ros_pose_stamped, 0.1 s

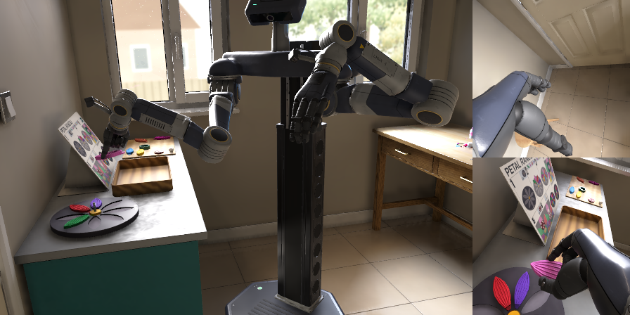R 471 -431 202, 30 -29 -91, -69 -72 0, 18, tips 16 24 124, 15 69 125, 7 45 63, -10 43 56, -22 42 51. L 395 299 343, 0 0 -100, -100 0 0, 96, tips 15 12 123, 21 -106 124, 4 -106 125, -13 -107 122, -28 -104 102. Base. Camera 1193 718 547, -75 -60 -28, -61 79 -4
right_pose: {position: {x: 0.4712, y: -0.4310, z: 0.2019}, orientation: {x: 0.907, y: -0.364, z: 0.197, w: 0.081}}
right_gripper: {position: 0.0177}
right_thumb: {thumb_x: 0.0158, thumb_y: 0.0240, thumb_z: 0.1242}
right_index: {index_x: 0.0154, index_y: 0.0689, index_z: 0.1250}
right_middle: {middle_x: 0.0068, middle_y: 0.0445, middle_z: 0.0626}
right_ring: {ring_x: -0.0099, ring_y: 0.0432, ring_z: 0.0557}
right_little: {little_x: -0.0217, little_y: 0.0417, little_z: 0.0512}
left_pose: {position: {x: 0.3952, y: 0.2986, z: 0.3427}, orientation: {x: 0.707, y: -0.707, z: 0.000, w: 0.001}}
left_gripper: {position: 0.0960}
left_thumb: {thumb_x: 0.0151, thumb_y: 0.0120, thumb_z: 0.1231}
left_index: {index_x: 0.0211, index_y: -0.1057, index_z: 0.1242}
left_middle: {middle_x: 0.0040, middle_y: -0.1062, middle_z: 0.1253}
left_ring: {ring_x: -0.0125, ring_y: -0.1069, ring_z: 0.1215}
left_little: {little_x: -0.0281, little_y: -0.1044, little_z: 0.1022}
base: {forward: 0.0000, left: 0.0000, turn_left: 0.000}

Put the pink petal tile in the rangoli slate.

right_pose: {position: {x: 0.4730, y: -0.4315, z: 0.2001}, orientation: {x: 0.906, y: -0.365, z: 0.197, w: 0.080}}
right_gripper: {position: 0.0027}
right_thumb: {thumb_x: 0.0166, thumb_y: 0.0389, thumb_z: 0.1204}
right_index: {index_x: 0.0173, index_y: 0.0532, index_z: 0.1210}
right_ring: {ring_x: -0.0101, ring_y: 0.0435, ring_z: 0.0554}
right_little: {little_x: -0.0213, little_y: 0.0417, little_z: 0.0513}
left_pose: {position: {x: 0.3942, y: 0.2981, z: 0.3431}, orientation: {x: 0.707, y: -0.707, z: 0.000, w: 0.000}}
base: {forward: -0.0001, left: 0.0000, turn_left: 0.000}
